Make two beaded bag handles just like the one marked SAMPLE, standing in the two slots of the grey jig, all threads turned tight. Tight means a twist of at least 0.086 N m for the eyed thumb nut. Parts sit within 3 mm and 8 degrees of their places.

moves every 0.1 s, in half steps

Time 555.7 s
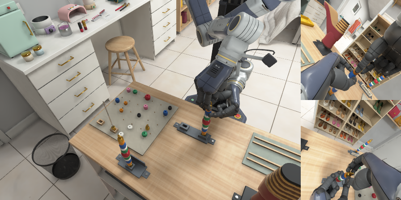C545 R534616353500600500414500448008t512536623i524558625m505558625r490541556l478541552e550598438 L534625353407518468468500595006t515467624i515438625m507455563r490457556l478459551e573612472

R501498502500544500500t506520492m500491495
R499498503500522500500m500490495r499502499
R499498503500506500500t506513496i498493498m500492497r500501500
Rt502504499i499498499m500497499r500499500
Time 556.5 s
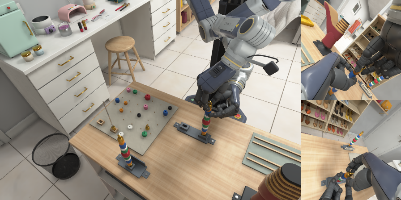C545 R534616353500600500406500467013t510534623i525561625m506562625r490541556l478542551e551593435 L535625353407518468468500595006t515467624i515438625m507455563r490457556l478459551e573612472

Rt503495500i499505500r500499504l501498503
Rt503496501r500499503l501497503
Rt503498501m500501500r500499506l501497504
Rt502499501l500499505
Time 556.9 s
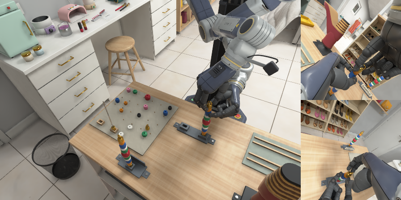C545 R534616353500600500406500467022t514529624i524565625m506565625r490540560l479539555e551593435 L535625353407518468468500595006t516467625i515438625m507455563r490457556l478459551e573612472

Rl500501503
Rr500500502l500501503
Rr500500502
Rr500500502
R499498503r500500502
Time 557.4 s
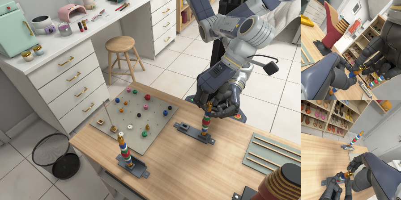C545 R534616353500600500406500467022t515528625i524566625m506565625r490540565l478539559e551593435 L535625353407518468468500595006t516467625i515438625m507455563r490457556l478459551e573612472

R497498503500496500500
R498498505500482500500
R500500504500462500500
R501500502500440500500
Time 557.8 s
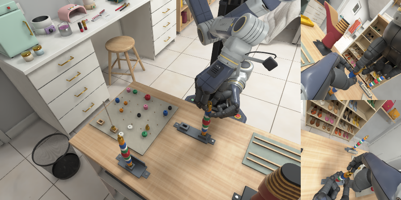C545 R533616353500600500415500447022t515528625i524566625m506565625r490540566l478539559e550597437 L535625353407518468468500595006t516467625i515438625m507455563r490457556l478459551e573612472

R501498502500430500500
R499498503498440501500 Lt501486496i502513496
R499498503498456501500
R501498502500478500500
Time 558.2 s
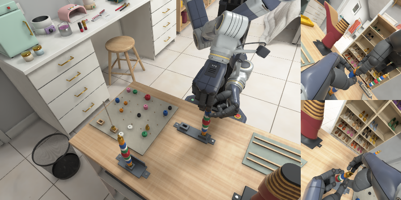C545 R533616353499600500443499418022t515528625i524566625m506565625r490540566l478539559e547605442 L534625353407518468468500595006t516467625i515438625m507455563r490457556l478459551e573612472

hold
R501500502
Rt500506500i500496500m500495500
hold
Rt500506500i500496500m500495500
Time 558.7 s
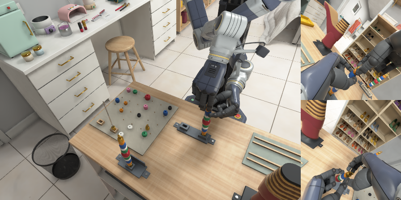C545 R533616353500600500443500418015t515532625i524563625m506562625r490540566l478539559e546605442 L535625353407518468468500595006t516467625i515438625m507455563r490457556l478459551e573612472

Rt500505500i500496500m500495500
Rt500500499i500496500m501500500
Rt501506498i500498499m500498499
Rt502517494i499494497m500493496r500500498l501500498
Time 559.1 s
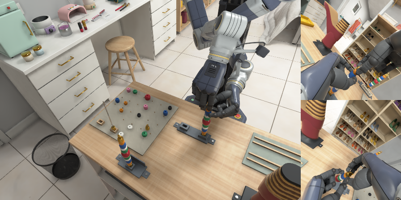C545 R533616353500600500443500418012t515533624i524560625m506560625r490540566l478539559e546605442 L535625353407518468468500595006t516467625i515438625m507455563r490457556l478459551e573612472

Rt503525491i498491496m499489495r500500497
Rt502519493i498492497m499491496r500500497l501500497
Rr500500497
Ri498490497m500494498r500500497l501500498
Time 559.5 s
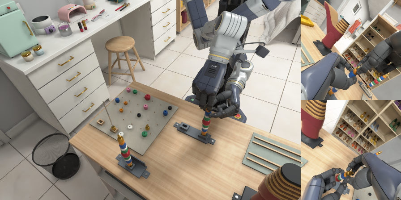C545 R533616353500600500443500418008t515537624i524561625m505557624r490540563l479539556e547605442 L535625353407518468468500595005t516466625i515437625m507455563r490457556l478459551e573612472

Rr500500497l500500498
hold
Rm500494497r500501497l500500498
R501498502500502500500
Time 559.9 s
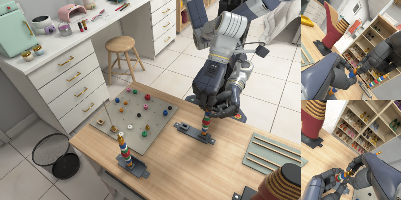C545 R533616353500600500443500418008t514537624i524561625m506557624r490540559l479539554e546605442 L535625353407518468468500595005t516466625i515437625m507455563r490457556l478459551e573612472

R501498502500518500500r500501497l500501498
R501498502500538500500
R503498501500560500500
R503498501500570500500t504518494r500501499l500501499
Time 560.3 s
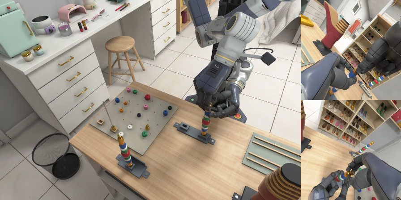C545 R534616353500600500418500442008t513537624i524560625m506559625r490541557l478540552e549601440 L534625353407518468468500595005t516466625i515437625m507455563r490457556l478459551e573612472

R501498502500560500500t505519493i498490496m500492496
R499498503498544501500t506516494i498492497r499501499l500501499
R499498503498524501500t507516494r499501499
Rt506513496i499495498m500493497
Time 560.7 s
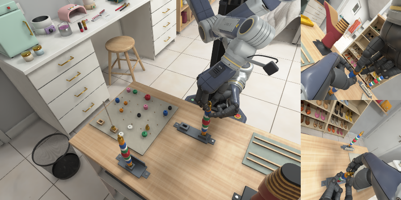C545 R534616353500600499406499467007t511537624i524559624m506560625r490542556l478542551e551593436 L534625353407518468468500595005t516467625i515437625m507455563r490457556l478459551e573612472

Rt502504499i500499499m500498499r501500500
Rt500499500i500501500m500501500
Rt500498500i500502500m500502500
Rt501497500i500503500m500503500
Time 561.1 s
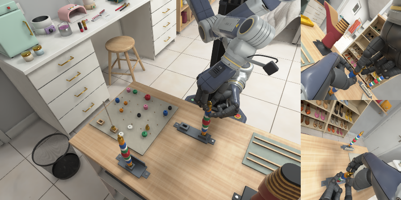C545 R533616353500600499406499467012t511534624i525561625m506562625r491542556l478542551e551593436 L535625353407518468468500595005t516467625i515437625m507455563r490457556l478459551e573612472

Rt501495500i500504500m500504500r500500501l500499501
Rt503494500i499505500r499499504l501498503
R501498502i499503501l501498506
Rt502498500i500501501m500501500r500499507l500500504
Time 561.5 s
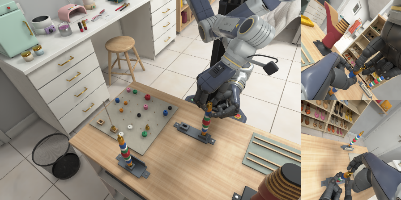C545 R533616353500600500406499467022t514528624i524566625m506565625r490541560l479539555e551593435 L535625353407518468468500595005t516467625i515437625m507455563r490457556l478459551e573612472

Rt501499500l500500502
Ri500499500r500500504l500500502
hold
Rt501500500r500500502l500500502
R499496503r500500501
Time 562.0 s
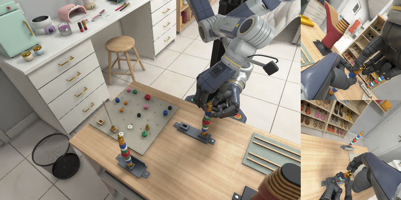C545 R533616353500600500406499467022t515528624i524565625m506566625r490540566l478540558e551593435 L535625353407518468468500595005t516467625i515437625m507455563r490457556l478459551e573612472

R499490503l500500501
R501484502 L501500502t500491497i502510497
R502476504 Lt500497499i500503499
R502470504l501499501 Lt500501500i500499500
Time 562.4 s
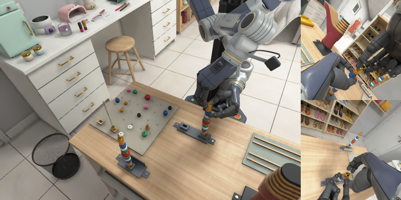C545 R534612353500600499406500467022t515528624i524565625m506566625r490540566l478540559e551591435 L535625353407518468468500595007t516468625i515437625m507455563r490457556l478459551e573612472

R501468502 Lt500502500i500498500
R499472503 Lt500503500i500497500
R499478503 Lt500505500i500496500
R501484502 Lt500510500i500492500m500501505r500500503l501502502
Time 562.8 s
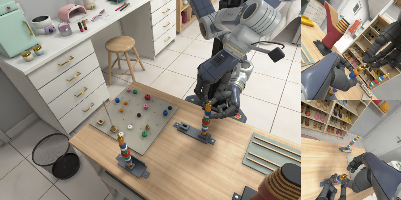C545 R533606353500600499406499467022t515528624i524565625m506566625r490540566l479539560e551588433 L535625353407518468468500595013t516472625i515433625m507455563r490457556l478459551e573612472

R501492502 Lt500508500i500495500m500502507r500501504l500502505
Lm500502508r500502507l500501504
Lm500500506l500500503
Lr500500503l500499503
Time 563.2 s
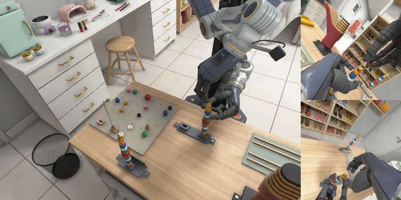C545 R534606353500600500406499467022t515528624i524565625m506566625r490540566l479539560e551588433 L535625353407518468468500595021t516478625i515428625m507457572r490459563l478460556e573612472

Lm500499502r500500502
Lr500500502l500500502
L500498504
L498498505r500501501l501500501
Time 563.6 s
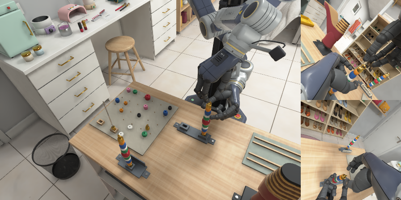C545 R534606353500600500406499467022t515528624i524565625m506566625r490540566l479539560e551588433 L534625353407518468468500595021t516479625i515428625m507456574r490459565l478460558e573612472

Lr500501501l501500501
hold
Ll500501501
hold
Rt500498501i500503501m500499500
Rt500489502i499513502m499491494
Rt500475502i498525502m499481476
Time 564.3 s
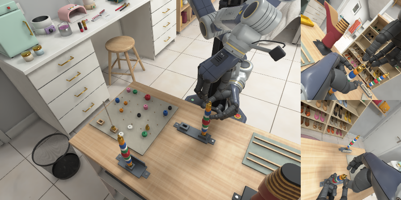C545 R534606353500600500406499467027t515525625i524570627m506563624r490540566l479539560e551588433 L534625353407518468468500595021t516479625i515428625m507456574r490460566l478461560e573612472

Rt500468500i495532499m500481461
Rt501473497i495526496m501489461
Rt500483497i494514496m501499477
Rt500492498m500500489
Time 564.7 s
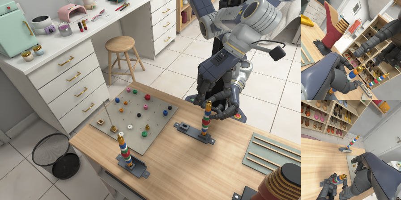C545 R534606353500600500406499467066t515491624i518601625m506544579r490540566l479539560e551588433 L534625353407518468468500595021t516479625i515428625m507456574r490460566l478461560e573612472

hold
Rt500501500i499499500
R488502507499498498500t500509501i499491500 L511496506
R469508515497496497500t500512501i499489500 L531492511
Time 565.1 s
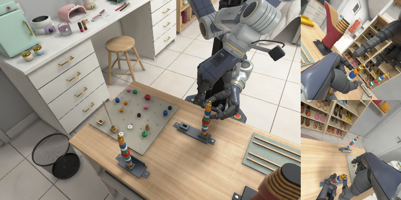C545 R533606353500600499406500466065t515491624i515598626m506544575r490540566l479539560e551589433 L535625354407518468468500595021t516479625i515428625m507456574r490460566l478461560e573612473

R447516524494494496500t500514501i500491500 L545490516
R428522529492492497500t500513500i500490499e476560525 L552488518
R415526535491490495500t500512500i500489500e473562530 L560488515
R411528536490490496500t500512500i500489500 L565488510
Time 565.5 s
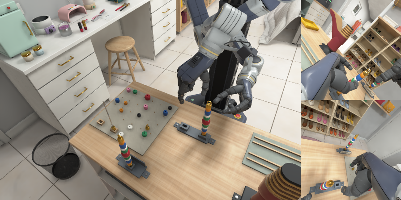C545 R518611358504600494408501460040t515508624i515583625m506544575r490540566l479539560e545601439 L547623357407518468467500595021t516479625i515428625m507456574r490460566l478461560e576613475

R413528535490490496500t500511500i500488500 L575488504e513516490
R413528535491490493500t500510500i500488500 L585490498e516524476
R413528535491490493500t500509500i500495500 L578490494e517526474
R413528535490490496500t500504500i500498500 L557492496e514520477
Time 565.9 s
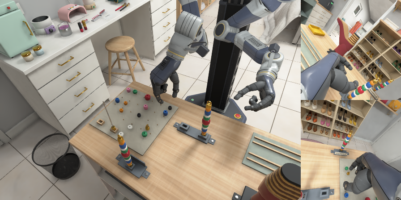C545 R498618365509599487412502453021t515521625i515571626m506544575r490540566l479539560e537612445 L564621357407518468468500595021t516479625i515428625m507456574r490460566l478461560e580617472

R412528534490490496500t501505499i501491498m500500499r500500499l500500499 L533496497e509512485
R412528534490490496500t500502500i500497500r499500500l500501500
R413528535490490496500t500506499i500494499l500500499
R413526535490488496500t501515497i501488497m500500497r500500497l500500498
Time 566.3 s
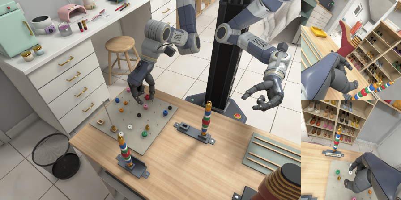C545 R478624372514597480416502446014t515526624i516567625m506543574r490540566l479539559e530617451 L568620356407518468468500595021t516479625i515428625m507456574r490460566l478461560e581619470

R413526535489488494500t500500501i500502500m500500501r501500500l500500501 L502498504
R413528535489490494500t499495501i499506501r500500501l500500501
R413528531490492496500r500500502
R413528525491492495500t500497500
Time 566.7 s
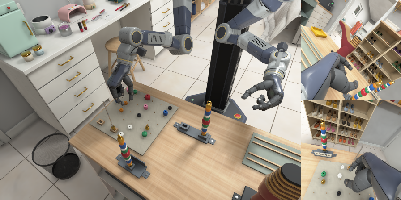C545 R459630379521594474421501439014t515526624i515567625m506543574r490540566l478539560e520618453 L568620357407518468468500595021t516479625i515428625m507456574r490460566l478461560e581619470

R411526510492492497500
R413526492493494499500
R434534475
R464548460
